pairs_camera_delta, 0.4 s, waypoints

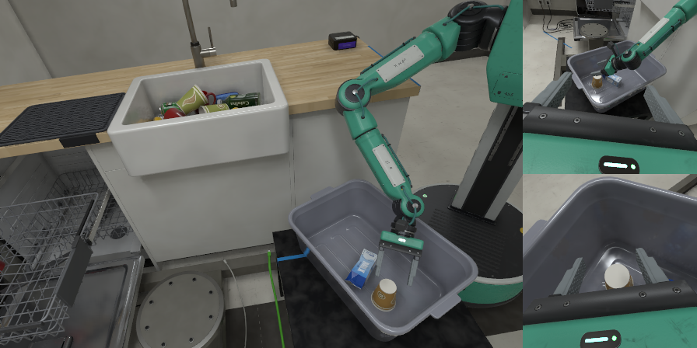R 381 296 863, -26 96 -13, -92 -20 35, 76. L 703 28 648, -87 29 40, 15 -61 77, 110. Camera 1426, -10 -76 -65

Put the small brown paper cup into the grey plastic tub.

R: position x=-10 y=-63 z=-62
